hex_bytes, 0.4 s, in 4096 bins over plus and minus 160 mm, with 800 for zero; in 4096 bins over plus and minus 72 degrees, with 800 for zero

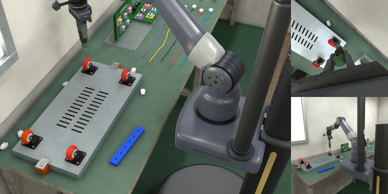R -256 871 1255, 0 100 0, -54 0 84, 31. Base. Camera 1049, 0 70 71, 100 0 0

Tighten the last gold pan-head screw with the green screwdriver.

7F07F87C78007FE3B5CEA800800800
